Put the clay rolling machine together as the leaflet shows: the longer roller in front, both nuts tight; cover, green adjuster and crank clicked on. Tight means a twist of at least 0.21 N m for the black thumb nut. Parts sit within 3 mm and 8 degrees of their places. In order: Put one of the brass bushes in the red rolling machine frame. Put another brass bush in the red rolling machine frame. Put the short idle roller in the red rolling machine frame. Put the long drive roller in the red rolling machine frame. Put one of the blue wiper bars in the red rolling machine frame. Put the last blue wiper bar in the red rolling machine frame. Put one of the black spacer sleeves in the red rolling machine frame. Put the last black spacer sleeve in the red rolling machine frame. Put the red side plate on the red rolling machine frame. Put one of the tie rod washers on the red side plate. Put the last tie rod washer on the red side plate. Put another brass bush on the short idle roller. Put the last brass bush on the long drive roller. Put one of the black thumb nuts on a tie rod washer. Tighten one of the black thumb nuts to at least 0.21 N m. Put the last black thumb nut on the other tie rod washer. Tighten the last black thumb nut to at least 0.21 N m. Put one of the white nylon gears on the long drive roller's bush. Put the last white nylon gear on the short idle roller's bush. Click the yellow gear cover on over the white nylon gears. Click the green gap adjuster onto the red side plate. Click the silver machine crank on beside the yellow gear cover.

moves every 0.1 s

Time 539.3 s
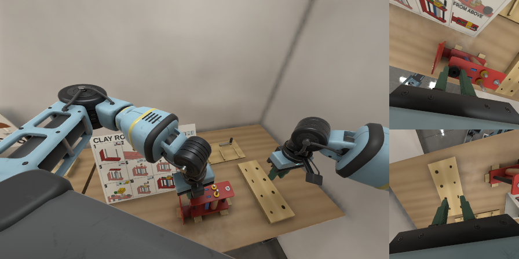C541 R573615312500600500402500479028e624555254 L499618299501600502596498529026e428547327

L500500500500534500500
L501500500500548500500
L501500500501552501500e502494500
L501500500501553501500
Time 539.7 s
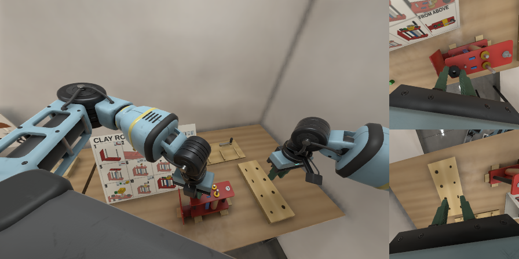C541 R574615312500600500402500479028e624555254 L499618299502600501591499459026e428547327

L501500500501554501500
L501500500500553501500e502495500
L501500500501553500500
L501500500501553500500
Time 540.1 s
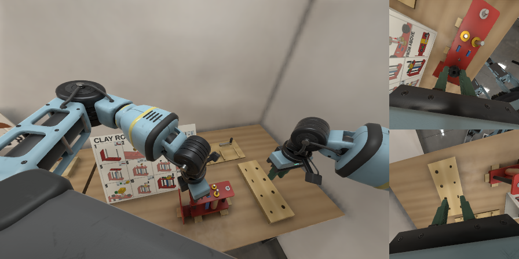C541 R574615312500600500402500479028e624555254 L499618300502600500533499406026e428545327

L501500500501553501500e502495501
L501500499501553501500
L501500499501553500500
L501500499501553500500e503494500
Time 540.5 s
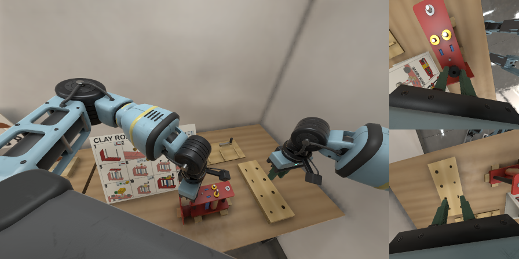C541 R574615312500600500402500479028e624555254 L499618299501600500454500411026e429544327

L501500499501553500500
L501500499501553500500
L501500499501553500500
L501500499500553500500e502495500
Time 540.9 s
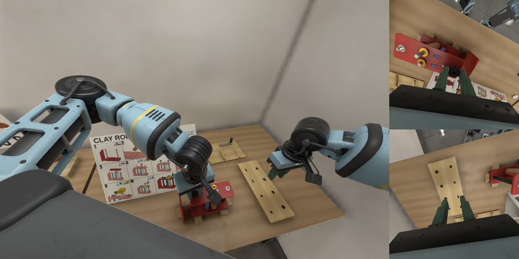C541 R574615312500600500402500479028e624555254 L499618299500600501404500472026e430542327

L501500499500554500500
L500500499500554500500
L500500499500553500500e501496500
L500500499500552500500
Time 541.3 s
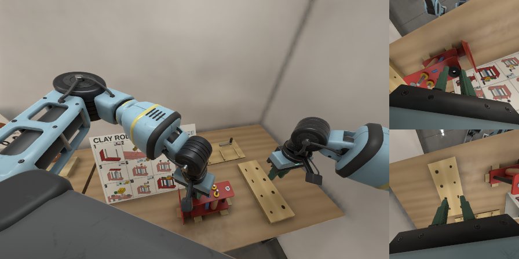C541 R573615312500600500402500479028e624555254 L499618299500600501414500551026e430540326

L500500499501553500500
L500500499501553501500
L500500499501552501500e503495499
L500500499501553501500
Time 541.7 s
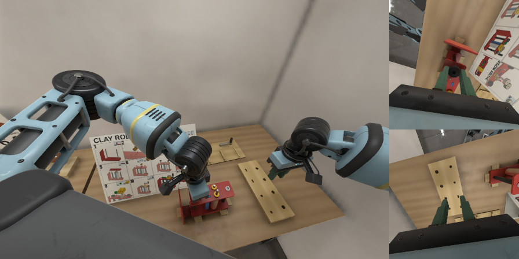C541 R574615312500600500402500479028e624555254 L499618299501600501477499597026e431539326

L500500500501554501500
L500500500501541501500
L500500500501519500500
L500500500501505500500
